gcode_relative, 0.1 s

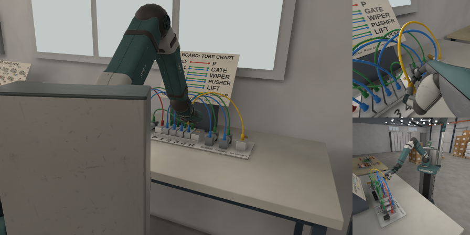R 656 -237 124, 70 29 -65, 28 -95 -13, 1, tips 18 35 105, 19 58 108, 6 45 63. Base. Camera -520 -152 502, 96 -2 -29, -1 -100 4

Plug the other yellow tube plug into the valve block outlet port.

G91 G1 X18.7 Y-10.5 Z-7.5 A-1.6 B-1.1 C0.3 S0.6
